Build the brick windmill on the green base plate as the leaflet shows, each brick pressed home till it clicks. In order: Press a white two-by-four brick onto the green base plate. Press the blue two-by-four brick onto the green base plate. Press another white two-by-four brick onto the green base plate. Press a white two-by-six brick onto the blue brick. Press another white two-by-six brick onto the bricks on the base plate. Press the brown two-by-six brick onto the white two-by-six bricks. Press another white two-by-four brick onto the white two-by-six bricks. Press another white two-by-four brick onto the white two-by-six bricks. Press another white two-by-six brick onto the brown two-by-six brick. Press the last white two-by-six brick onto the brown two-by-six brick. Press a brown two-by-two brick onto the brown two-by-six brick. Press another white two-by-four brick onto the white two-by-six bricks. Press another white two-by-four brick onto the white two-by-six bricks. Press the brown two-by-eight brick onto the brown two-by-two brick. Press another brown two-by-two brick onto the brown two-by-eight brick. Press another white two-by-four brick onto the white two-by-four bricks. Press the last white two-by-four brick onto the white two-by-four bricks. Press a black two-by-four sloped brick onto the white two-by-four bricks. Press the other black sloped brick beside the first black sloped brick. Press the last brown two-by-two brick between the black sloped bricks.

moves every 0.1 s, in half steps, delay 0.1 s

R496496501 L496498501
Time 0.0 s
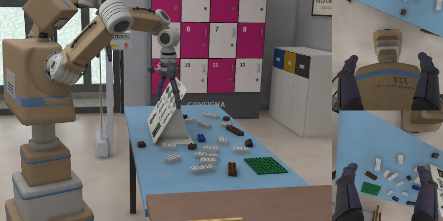C514 R504586624500600500450500587126t500426646i500574647e459508592 L432555706500600500550500413126t500575646i500426647e378494728

R496490501 L496492501e497492500
R496476501e494472509 L496478501e487472502
R497460502e489452513 L496462501e482456503
R496450501e489444513 L494452502e483450500
R497448500e491446511 L496450501e486450501
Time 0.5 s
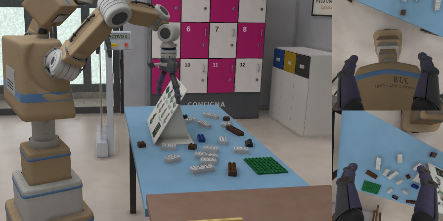C514 R504580624500600500450500587126t500426646i500574647e458502593 L432549706500600500550500413126t500575646i500426647e375488728

R497458500e497454510 L498458501e491456501
R498472501e500464507 L498472501e496462505
Re502480506 Le499480506
L497496502
hold
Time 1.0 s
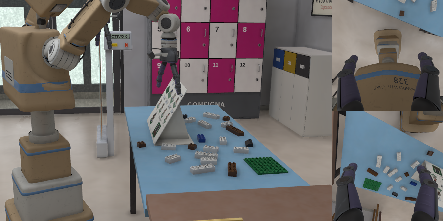C514 R504573624500600500450500587126t500426646i500574647e456490595 L432542706500600500550500413126t500575646i500426647e372477729

hold
hold
Rt500508500i500492500 L489508513
Rt500512500i500488500 L484520529
Rt500511500i500489500 L475534550
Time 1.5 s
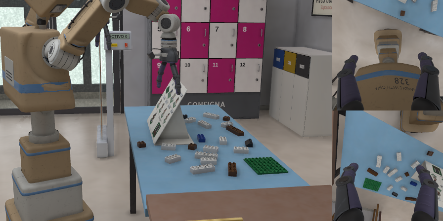C514 R504573624500600500450500587122t500430647i500569647e456490595 L431543708500600500550500413126t500575646i500426647e371477730

Rt500509499i500490499 L467544566
Rt500506500i500489500 L461552575e491502583
Rt500505500i500489500 L457558581e493510589
Rt500506500i500490500 L458560582e494518591
Rt500507500i500496500 L460558581
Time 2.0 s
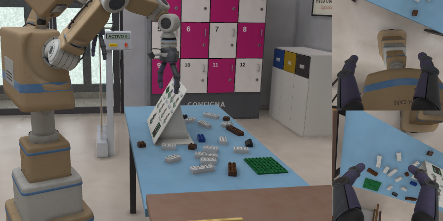C514 R504573624500600500450500587090t500444646i500550647e456490595 L422559729500600499550499414126t500575646i500426647e368478756

Rt500508500i500496500 L460556581e489526580
Rt500499500i500495500 L458558582e488532583
Rt500510500i500476497 L460558584e483532572
Rt500502500i500499500 L460558581e482536570
Ri500503500 L462552574502500499500e484542566
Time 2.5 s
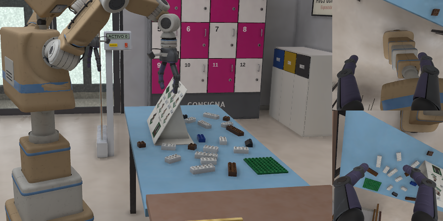C514 R504573624500600500450500587067t500453646i500536646e456490594 L413574749500600499550500413126t500575646i500426647e364484773

Rt500499500i500512501 L467548566
Ri500506500 L475534548
L484520529
L491508514
hold
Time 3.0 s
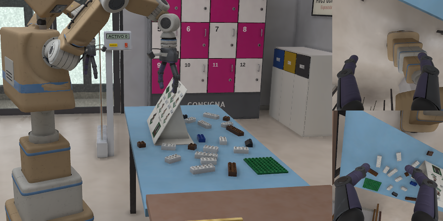C514 R504573624500600500450500587076t500453646i500546647e456490594 L406584763500600500550500413126t500575646i500426647e359493786

hold
hold
hold
hold
R494494499 L496496498
L494494499
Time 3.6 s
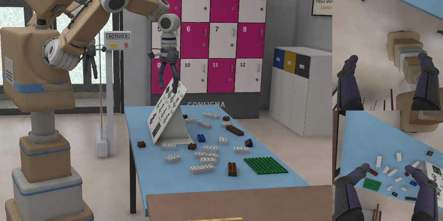C514 R504573624500600500450500587077t500453646i500546647e456490594 L406584763500600500550500414126t500575646i500426647e359493786

hold
L497498500
hold
hold
R497496500
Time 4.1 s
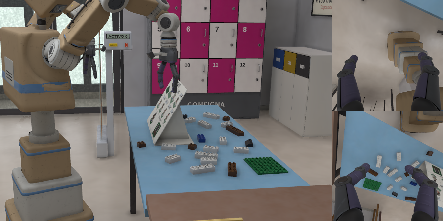C514 R504572624500600500450500587077t500453646i500546647e456490594 L406584763500600500550500414126t500575646i500426647e359493786

R498492494502502499500
R498488484502506496500
R500484476504508495500
R499480468505510494500
R499478461507512493500
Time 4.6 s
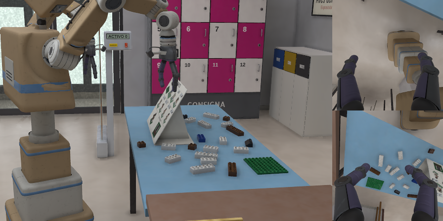C514 R504570619503600503455499589077t500453646i500546647e453490589 L406584763500600500550500413126t500575646i500426647e359493786

R497476455510514493500
R495476452511514492500e470504455
R492480451512516493500e466506453
R489484451515518494500
R486490453517516493500
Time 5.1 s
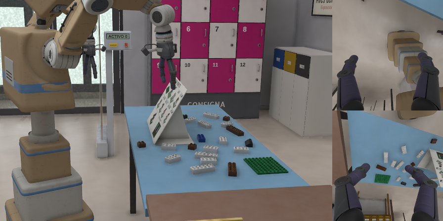C514 R503565606511598514468490594077t500453646i500546647e444493574 L406584763500600500550500414126t500575646i500426647e359493786

R483498456518516494500
R480504463522514496500
R481510474523512498500
R482516489523508498500
R482520503523504498500
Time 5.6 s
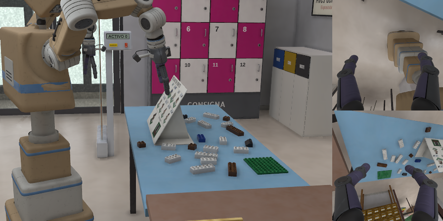C514 R500566598517594531478473594077t500453646i500546647e436504560 L406583763500600500550500413126t500575646i500426647e359493787

R483522517525498497500e493572460
R486524532526494498500e504576468
R489522545524492500500e517576480
R492522560521492502500e533578491
R496528580523494511500e552580504
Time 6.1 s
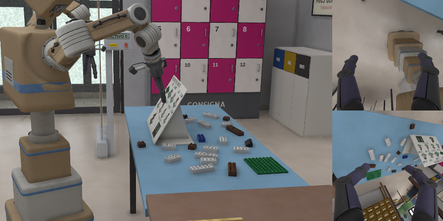C514 R497573607517583552475452584077t500453646i500546647e435523550 L406584763500600500550500413126t500575646i500426647e359493787

R503544596523502525500e574576523
R505562612518512541500
R503576616507522554500e597554563 Le503500498
R498582610494528559500e594538575
R493578599482528553500e586520584
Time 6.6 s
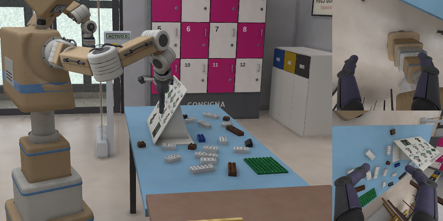C514 R498592637492578562508438578077t500453646i500546647e460544562 L406584763500600500550500413126t500575646i500426647e359493786

R487578588472530547500e579508588
R489572573467530539500e569498591
R494560556463530527500e555488589
R499552540460530517500e545478586
R507544527457530509500e535470589
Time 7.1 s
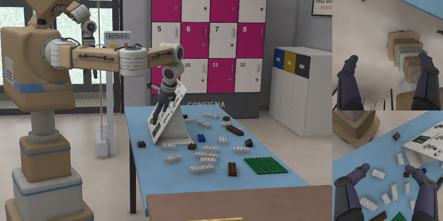C514 R496611655479589540547473584077t500453646i500546647e477542586 L406583763500600500550500414126t500575646i500426647e359492787

R515534514460530502500e528468579
R521524505462528495500e520468572
R526512498467526489500e511466566
R528506494471524487500e507466561
R529500492475522486500e504474554
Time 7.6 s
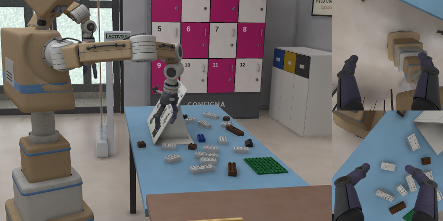C514 R503618656488598515566496575077t500453646i500546647e481535601 L406584763500600500550500413126t500575646i500426647e358493786

R529494492479518485500e502478548
R521494492483514487500e500482534
R517494493489512491500e499484526
R509494496494506495500
R502494499498502497500
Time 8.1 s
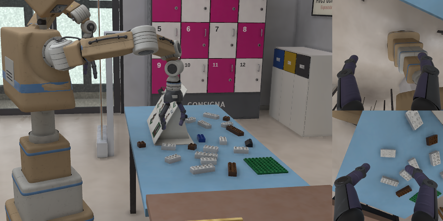C514 R510617654499600500576500565077t500453646i500546647e481528612 L406584763500600500550500413126t500575646i500426647e359492786

hold
R497498500
hold
R497500500
R498532497
R498578497
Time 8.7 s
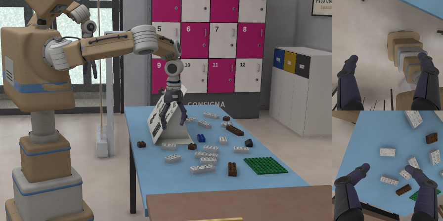C514 R510620653500600500576500565077t500453646i500546647e482530612 L406584763500600500550500414126t500575646i500426647e359492786

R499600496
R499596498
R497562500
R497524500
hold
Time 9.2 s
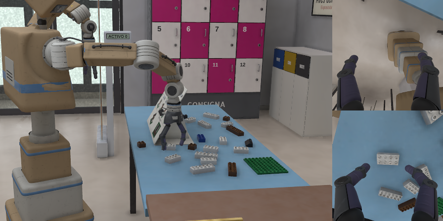C514 R510640653500600500576500565077t500453646i500546647e483542615 L406584763500600500550500414126t500575646i500426647e359492786

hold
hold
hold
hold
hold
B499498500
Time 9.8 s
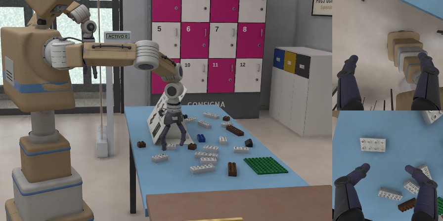C514 R510640653500600500576500565077t500453646i500546647e483542615 L406584763500600500550500414126t500575646i500426647e359492786

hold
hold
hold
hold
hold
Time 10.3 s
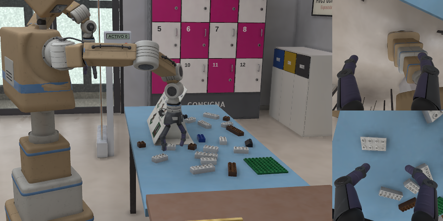C514 R510640652500600500576500565077t500453646i500546647e483542614 L406583762500600500550500413126t500575646i500426647e359492786

hold
R494498499
R481504501
R465512503
R451516504500502500500
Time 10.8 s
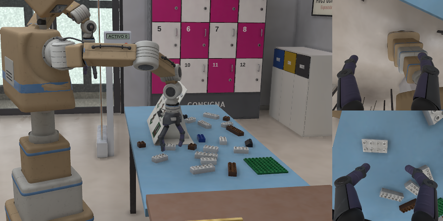C514 R508641653500600500576500565077t500453646i500546647e483542614 L406584763500600500550500413126t500575646i500426647e359492786

R446518504
R454518504
R464518504
R478526501
R492532499
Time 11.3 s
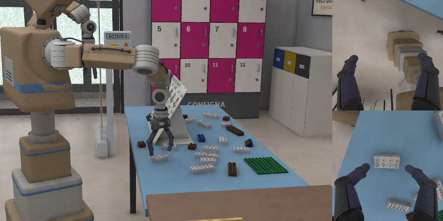C514 R496648654500600500577500564077t500453646i500546647e483547611 L406584763500600500550500414126t500575646i500426647e359492786

R497524500
R498512501
R499504498
hold
hold
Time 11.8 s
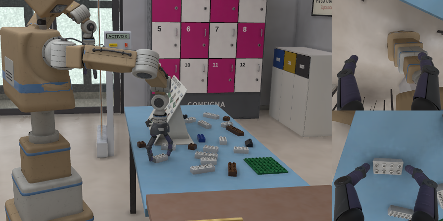C514 R496652654500600500577500564077t500453646i500546647e483550612 L406584763500600500550500413126t500575646i500426647e359492786

hold
Rt500505500i500495500
hold
Ri500495500
Rt500504500i500495500
Rt500504500i500495500
Rt500505500i500495500
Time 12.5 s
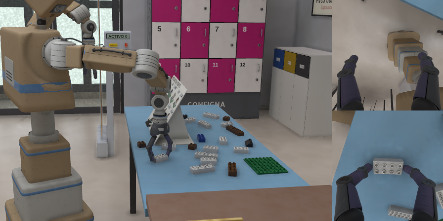C514 R496652654500600500577500564064t500459646i500540647e483550612 L406584763500600500550500414126t500575646i500426647e359492786

Rt500505500i500495500
Rt500506499i500491499
Rt500520495i500471492
Rt500532490i500454482
R497490500t500535488i500450478
R497478500t500536487i500449477
R497462500
R497448500e501466494
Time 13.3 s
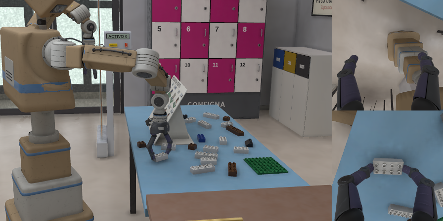C514 R496650654500600500577500564056t500464646i500537646e483549612 L406584763500600500550500414126t500575646i500426647e359492786

R498448501i500448477
R497458500
R497474500
hold
hold
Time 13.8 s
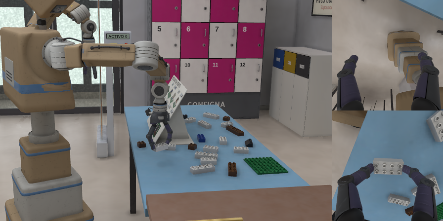C514 R496639654500600500577500564056t500464646i500537646e483542610 L406584763500600500550500413126t500575646i500426647e359493786

hold
B501497502
B504490509
R500498497 B509480518
B515470526
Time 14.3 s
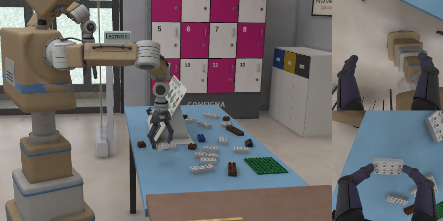C514 R499639655500600500576500565056t500464646i500537646e485542610 L406584762501600500552500414126t500575646i500426647e359493784

B520460534
B523453541
B526446547
B528444550
B529443551
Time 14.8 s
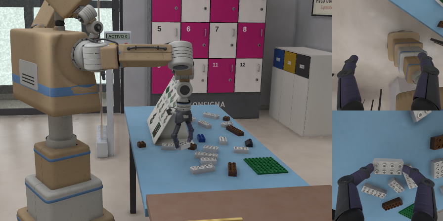C514 R524639659500600500565500576056t500464646i500537646e514542613 L417584752500600500564500423126t500575646i500426647e365493769

B529442550
B527445548
B525449545
B522455540
B518463532
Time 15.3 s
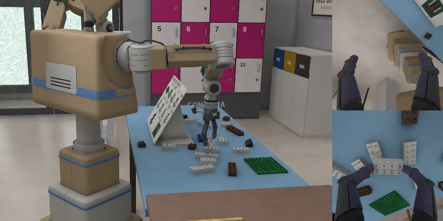C514 R554640672500600500549500587056t500464646i500537646e556542625 L431583741500600500578500437126t500575646i500426647e378493746

B513473524
B508483514
B503493505
hold
hold
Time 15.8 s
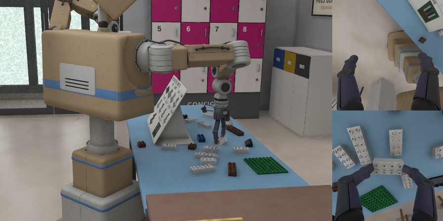C514 R561639676500600500545500589056t500464646i500537646e566542630 L435584739500600500580500441126t500575646i500426647e382493742

hold
hold
hold
hold
hold
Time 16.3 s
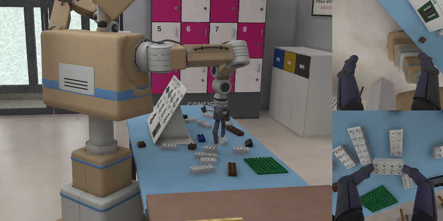C514 R561639675500600500545500589056t500464646i500537646e566542629 L435584739500600500580500441126t500575646i500426647e382493742

R513498491500510500500
R533500481500520500500
R556502469500534500500
R577504459500544500500
R589506453502550499500
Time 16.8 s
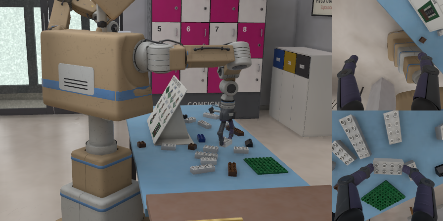C514 R570640671499600500561500579056t500464646i500537646e567543625 L435584739500600500580500441126t500575646i500426647e382493742

R594506449500554497500
R596506448499556498500
R596506448500558500500e500508497
R586504452499552498500e497510510
R579502460500544497500
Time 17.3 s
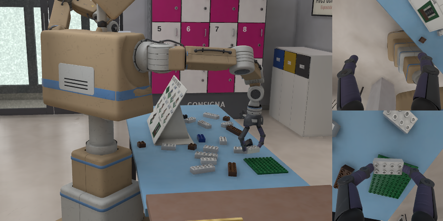C514 R598643656499600500594501534056t500464646i500537646e569546619 L435584739500600500580500441126t500575646i500426647e382493742

R555502470500532497500
R533500481500520497500
R513498491499510498500
hold
hold
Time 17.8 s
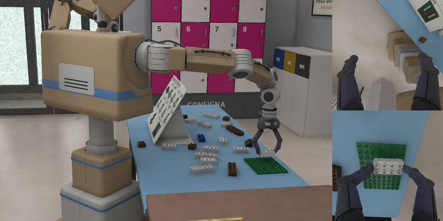C514 R608644651500600500598500517056t500464646i500537646e568549621 L435583739500600500580500441126t500575646i500426647e382493742

hold
R494506495
R493516493502500499500
R494520495
R495516496
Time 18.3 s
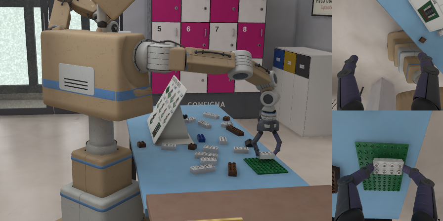C514 R607647650500600500598500518056t500464646i500537646e568551620 L435584739500600500580500441126t500575646i500426647e382493742

R496508498
hold
hold
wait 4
R496500498
R496502498
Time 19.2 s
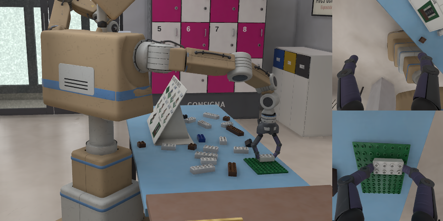C514 R607649650500600501598500518056t500464646i500537646e568552621 L435584739500600500580500441126t500575646i500426647e382493742

R497504500
R497506500
R496512498
R496520498
R496522498
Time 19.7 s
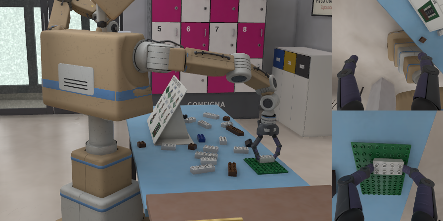C514 R607650650500600501598499517056t500464645i500537646e567554622 L435584739500600500580500441126t500575646i500426647e382493742

R496524498
R496526498i500449478
R496522498
R496510498
R496502498
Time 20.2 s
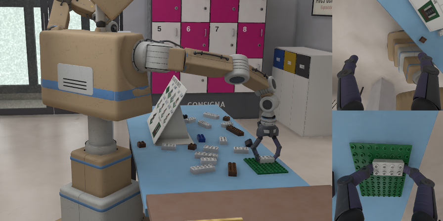C514 R607652650501600501598499517056t500464645i500537645e567555623 L434584739500600500580500441126t500575646i500426647e383493742

R496500498
R496502498500500500500
hold
hold
R496498498t500527493i500460487
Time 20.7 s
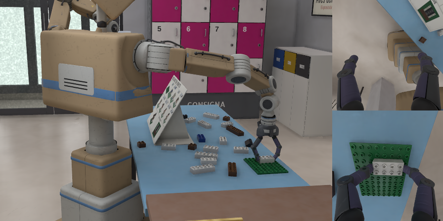C514 R607651650501600500598499517056t500464645i500537646e567554622 L435584739500600500580500441126t500575646i500426647e382493742

R496496498t500510498i500485498
R496494498t500499500i500501500
R496490498t500497500i500503500
R496486498t500496500i500504500
R494488499t500490500i500509500
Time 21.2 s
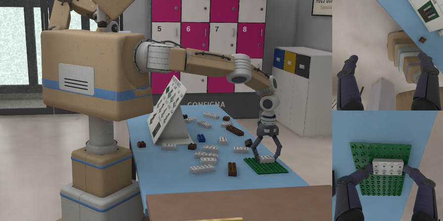C514 R607650650501600500598499517062t500461645i500540646e568553621 L435583739500600500580500441126t500575646i500426647e382493742

R494498499
R497504500t500495501i500505501
R497496500
R494482499i500499500
R493474500i500499500
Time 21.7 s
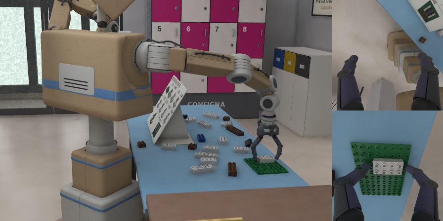C514 R607650650500600500598500517078t500453646i500547647e568553621 L435584739500600500580500441126t500575646i500426647e382493742

R490474500498498501500
R488476501498492501500
R485478503500480500500
R482478503500466500500
R481480504500454500500e503478498
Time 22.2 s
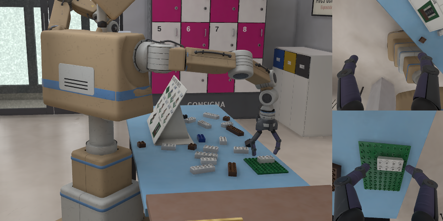C514 R605644651500600500596500528077t500453646i500547647e569548618 L435584739500600500580500441126t500575646i500426647e382493742

R479484505500446500500e499476498
R478486506500442500500
R478488506500442500500
R478490506500442500500e500500497
R476490508500442500500e499496498
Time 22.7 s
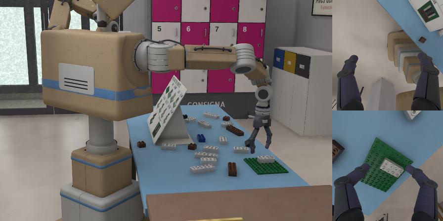C514 R600641653500600500569500572077t500453646i500547647e569544615 L435584739500600500580500441126t500575646i500426647e382493742

R475494506500440500500
R476494508500440500500
R476494508500440500500e500500503
R474496509500442500500e501502504
R475498506500442500500
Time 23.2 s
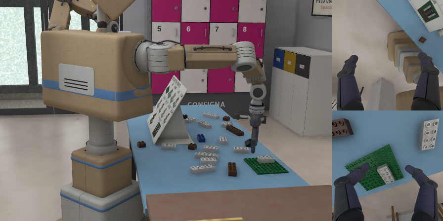C514 R594640655500600500520500598077t500453646i500547647e569542614 L435583739500600500580500441126t500575646i500426647e382493742

R476496508500440500500
R476496508500440500500
R476496508500442500500
R476496508500442500500e500500507
R476494508500440500500e499502506
